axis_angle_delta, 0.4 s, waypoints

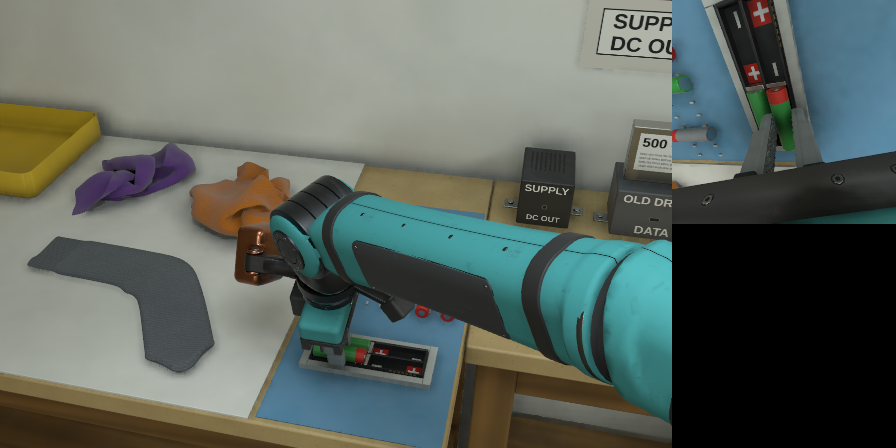R 632 -231 26, 9 -24 -97, -35 90 -26, 17. Camera 206 343 684, 50 -67 -55, -81 -59 -2

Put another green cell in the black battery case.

position: 0.0 0.0 0.0; rotation: -0.02 -1.00 0.08 0.3; gripper: 2.9
